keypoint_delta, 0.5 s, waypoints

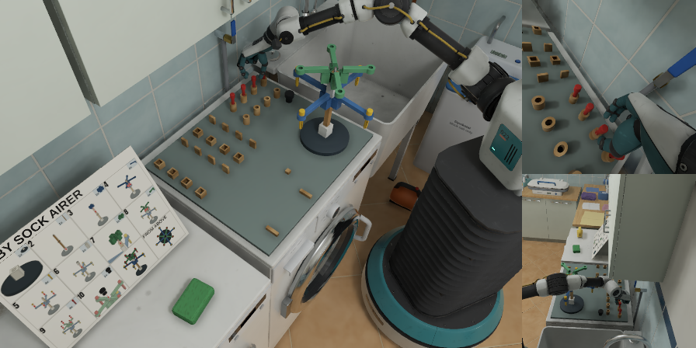R -28 958 1181, -2 99 -11, -99 0 16, 34, tips 15 22 124, 24 71 125, 6 71 125, -10 41 66, -21 39 59. Base. Camera 1901, 0 79 62, 100 0 0

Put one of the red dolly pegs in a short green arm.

R500509499495500502503499500t500502500i500498500m500498500r500500499l500500500 B500500500
